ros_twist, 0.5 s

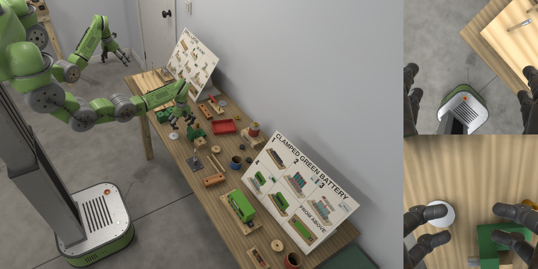R 623 -99 49, 0 -1 -100, 100 -5 0, 50, tips 18 -33 132, 18 33 132, -18 33 132, -18 -33 132. L 451 435 187, 17 11 -98, 72 -70 5, 126, tips 18 74 147, 18 -74 147, -18 -74 147, -18 74 147. Base. Camera 176 -1041 1113, 35 58 -74, 88 -48 4

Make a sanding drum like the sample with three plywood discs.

right_twist: {linear: {x: -0.099, y: -0.024, z: 0.002}, angular: {x: 0.01, y: 0.01, z: 0.55}}
right_gripper: {position: 0.050}
right_thumb: {thumb_x: 0.000, thumb_y: 0.000, thumb_z: 0.000}
right_index: {index_x: 0.000, index_y: 0.000, index_z: 0.000}
right_middle: {middle_x: 0.000, middle_y: 0.000, middle_z: 0.000}
right_ring: {ring_x: 0.000, ring_y: 0.000, ring_z: 0.000}
left_twist: {linear: {x: -0.001, y: 0.000, z: 0.000}, angular: {x: 0.00, y: 0.00, z: 0.00}}
left_gripper: {position: 0.126}
left_thumb: {thumb_x: 0.000, thumb_y: 0.000, thumb_z: 0.000}
left_index: {index_x: 0.000, index_y: 0.000, index_z: 0.000}
left_middle: {middle_x: 0.000, middle_y: 0.000, middle_z: 0.000}
left_ring: {ring_x: 0.000, ring_y: 0.000, ring_z: 0.000}
cmd_vel: {linear: {x: 0.000, y: 0.000}, angular: {z: 0.000}}
